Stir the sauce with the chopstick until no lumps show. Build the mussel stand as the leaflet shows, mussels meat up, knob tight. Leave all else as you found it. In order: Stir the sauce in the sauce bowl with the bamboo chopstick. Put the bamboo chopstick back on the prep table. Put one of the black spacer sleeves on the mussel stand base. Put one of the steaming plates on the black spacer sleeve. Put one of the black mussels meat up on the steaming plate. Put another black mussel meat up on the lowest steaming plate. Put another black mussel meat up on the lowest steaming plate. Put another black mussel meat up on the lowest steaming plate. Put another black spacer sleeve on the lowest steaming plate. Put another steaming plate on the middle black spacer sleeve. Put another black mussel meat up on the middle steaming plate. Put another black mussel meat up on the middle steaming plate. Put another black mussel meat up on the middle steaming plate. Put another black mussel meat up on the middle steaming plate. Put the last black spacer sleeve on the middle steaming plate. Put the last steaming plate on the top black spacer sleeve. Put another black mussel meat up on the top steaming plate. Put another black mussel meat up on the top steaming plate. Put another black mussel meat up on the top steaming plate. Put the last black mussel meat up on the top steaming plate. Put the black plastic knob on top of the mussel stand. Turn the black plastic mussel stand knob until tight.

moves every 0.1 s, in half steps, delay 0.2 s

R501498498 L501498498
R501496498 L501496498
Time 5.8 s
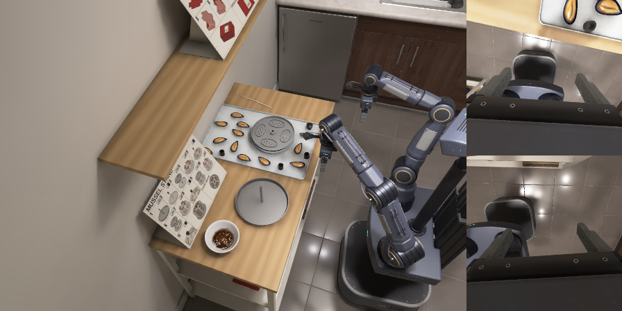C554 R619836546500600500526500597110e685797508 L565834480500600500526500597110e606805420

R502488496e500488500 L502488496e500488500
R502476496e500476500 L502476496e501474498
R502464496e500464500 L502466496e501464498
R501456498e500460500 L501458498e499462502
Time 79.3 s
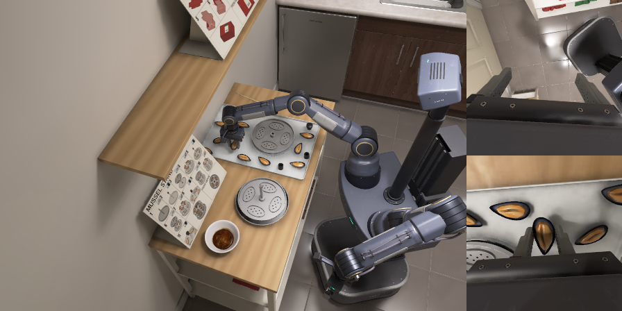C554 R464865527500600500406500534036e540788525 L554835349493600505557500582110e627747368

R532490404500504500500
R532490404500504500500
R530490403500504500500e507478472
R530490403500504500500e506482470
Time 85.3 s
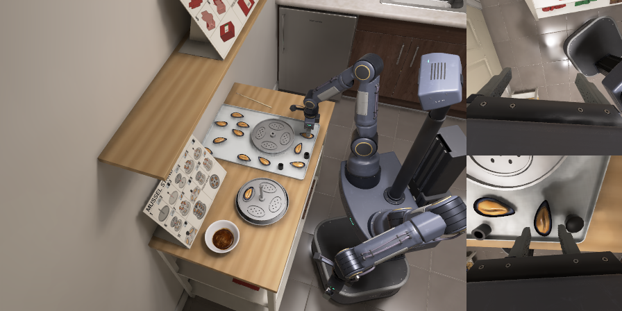C554 R558866546501600500523500597046e604747525 L554835349493600505557500582110e627747368

R501500498
hold
hold
R500498500
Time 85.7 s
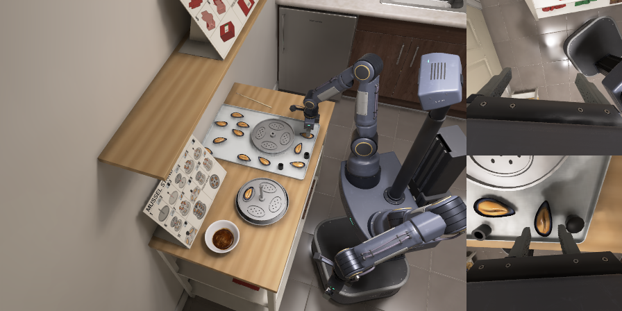C554 R558866546501600500522500597046e603747525 L554835349493600505557500582110e627747368

R500500500499502502500
R503504499499506502500
R505510498500510500500
R504514497500516500500
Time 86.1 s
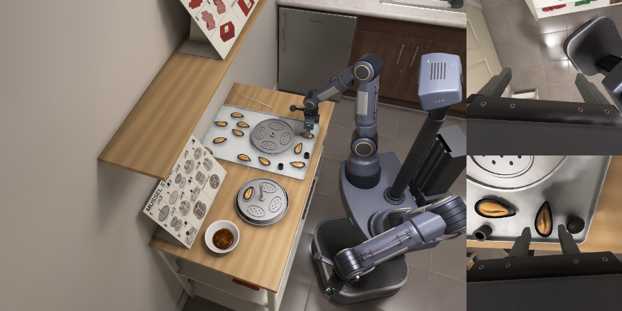C554 R558866546500600500524500597046e603747525 L554835349493600505557500582110e627747368

R504522497500516500500
R505530498500512500500
R503532499
R502526501
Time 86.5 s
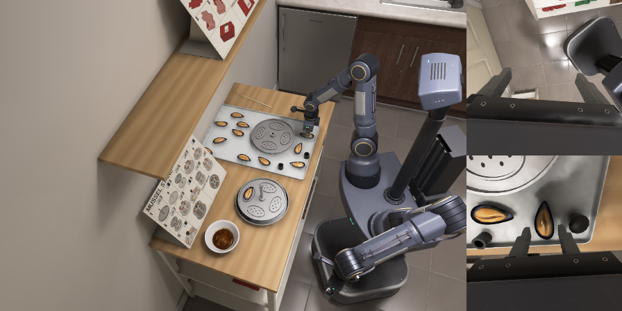C554 R558870545500600500533500594046e600748525 L554835349493600505557500582110e627747368

R502516501
hold
hold
R503500499500500500487
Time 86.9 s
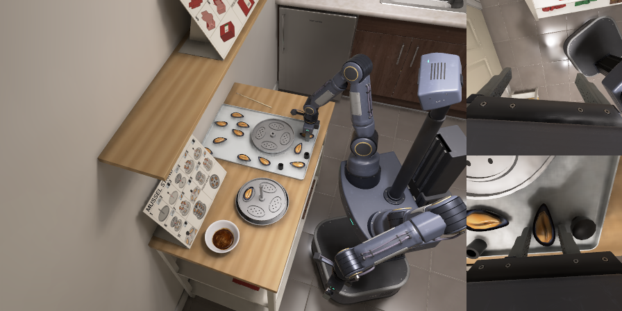C554 R558875545500600500535500594046e594749527 L554835349493600505557500582110e627747368

hold
hold
hold
hold
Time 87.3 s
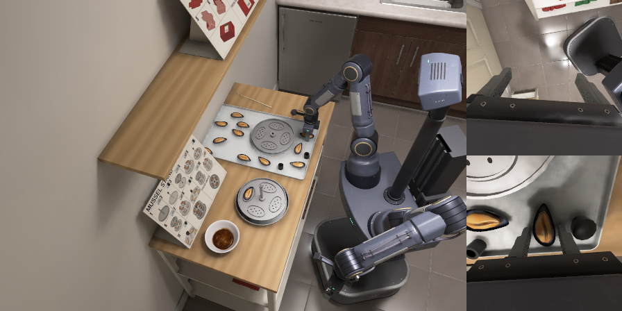C554 R559875545500600500535500594046e594749527 L554835349493600505557500582110e627747368

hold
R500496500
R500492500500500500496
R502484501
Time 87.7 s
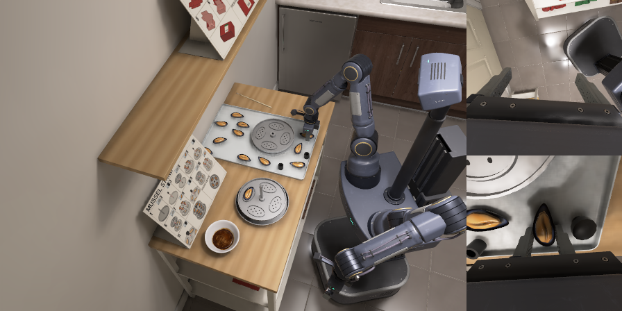C554 R559875545500600500535500594036e594749527 L554835349493600505557500582110e627747368

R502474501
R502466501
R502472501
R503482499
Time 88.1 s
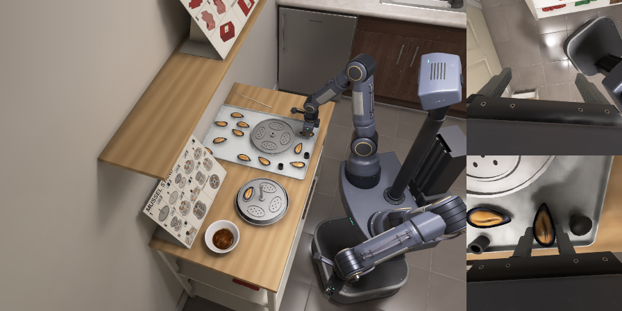C554 R559870545500600500535500594037e600748526 L554835349493600505557500582110e627747368

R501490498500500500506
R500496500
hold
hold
